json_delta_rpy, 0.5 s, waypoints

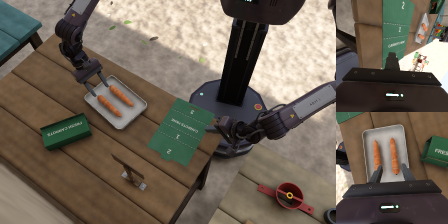R 426 -543 83, 23 45 -87, 87 -49 -2, 54. L 470 -68 55, -17 -74 -65, -14 -63 76, 0. Base. Camera 984 -43 1082, -46 -17 -87, -29 96 -3

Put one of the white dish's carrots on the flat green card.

{"right": {"position": {"x": 16.4, "y": 3.7, "z": 16.4}, "rotation": {"roll": -2.2, "pitch": -0.1, "yaw": 3.2}}, "left": {"position": {"x": 0.4, "y": 0.0, "z": 0.5}}}
